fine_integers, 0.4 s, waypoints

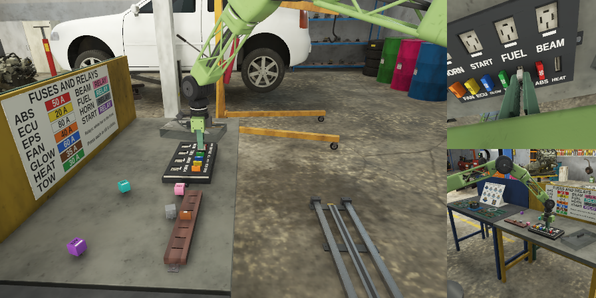R 1019 -274 49, 0 0 -100, 39 -92 0, 8. Base. Camera 484 572 510, 42 -81 -42, -89 -45 -2
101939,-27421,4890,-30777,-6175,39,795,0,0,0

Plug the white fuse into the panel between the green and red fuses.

101939,-27421,3890,-30838,-6163,28,0,2,-9,-4
